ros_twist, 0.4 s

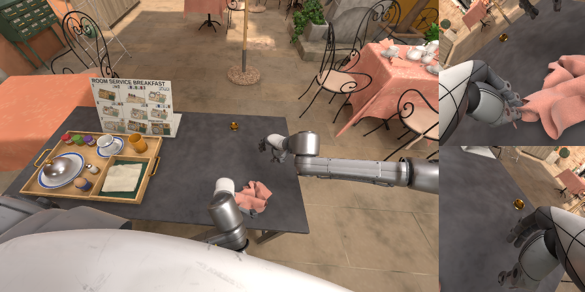R 578 -92 927, 0 0 -100, 75 66 -1, 51, tips 13 17 134, 26 84 135, 7 85 135, -11 44 71. L 354 43 909, 1 1 -100, -98 -22 -1, 0, tips 17 -43 135, 27 -56 136, 6 -53 136, -11 -46 60. Base. Head 14 54. Camera 125 17 1574, 56 15 -81, 25 -97 0

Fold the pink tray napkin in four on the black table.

right_twist: {linear: {x: 0.000, y: 0.001, z: 0.000}, angular: {x: 0.00, y: 0.00, z: 0.00}}
right_gripper: {position: 0.052}
right_thumb: {thumb_x: 0.000, thumb_y: 0.000, thumb_z: 0.000}
right_index: {index_x: 0.000, index_y: 0.000, index_z: 0.000}
right_middle: {middle_x: 0.000, middle_y: 0.000, middle_z: 0.000}
right_ring: {ring_x: 0.000, ring_y: 0.000, ring_z: 0.000}
left_twist: {linear: {x: 0.064, y: 0.067, z: 0.051}, angular: {x: 0.01, y: 0.02, z: -0.63}}
left_gripper: {position: 0.000}
left_thumb: {thumb_x: 0.000, thumb_y: 0.000, thumb_z: 0.000}
left_index: {index_x: 0.000, index_y: 0.000, index_z: 0.000}
left_middle: {middle_x: 0.000, middle_y: 0.000, middle_z: 0.000}
left_ring: {ring_x: 0.000, ring_y: 0.000, ring_z: 0.000}
cmd_vel: {linear: {x: 0.000, y: 0.000}, angular: {z: 0.000}}
head: {pan: 0.00, tilt: 0.00}
